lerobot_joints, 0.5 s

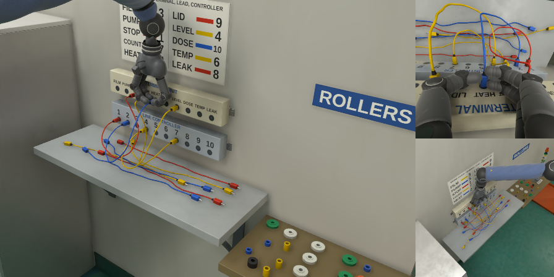R joints 108 19 -119 73 -65 24 47, 955 -101 209, 5 11 -99, -16 98 10, 6, tips 0 -17 158, 15 9 159, -15 15 159. Torso joints 725. Base. Camera 162 -1106 697, 66 61 -43, 70 -72 5
{"j1.pos": 108.2, "j2.pos": 19.3, "j3.pos": -119.1, "j4.pos": 73.4, "j5.pos": -65.4, "j6.pos": 23.9, "j7.pos": 46.9, "grip.pos": 4, "thumb_x.pos": 0.0, "thumb_y.pos": -16.9, "thumb_z.pos": 158.2, "index_x.pos": 15.2, "index_y.pos": 8.8, "index_z.pos": 158.6, "middle_x.pos": -15.2, "middle_y.pos": 14.7, "middle_z.pos": 158.8, "t1.pos": 725.5, "forward.pos": 0.0, "left.pos": 0.0, "turn_left.pos": 0.0}

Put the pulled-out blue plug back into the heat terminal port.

{"j1.pos": 108.6, "j2.pos": 19.4, "j3.pos": -119.0, "j4.pos": 73.8, "j5.pos": -65.9, "j6.pos": 23.8, "j7.pos": 47.3, "grip.pos": 17, "thumb_x.pos": 0.0, "thumb_y.pos": -24.9, "thumb_z.pos": 158.2, "index_x.pos": 15.2, "index_y.pos": 22.4, "index_z.pos": 160.2, "middle_x.pos": -15.2, "middle_y.pos": 25.9, "middle_z.pos": 160.6, "t1.pos": 725.5, "forward.pos": 0.0, "left.pos": 0.0, "turn_left.pos": 0.0}
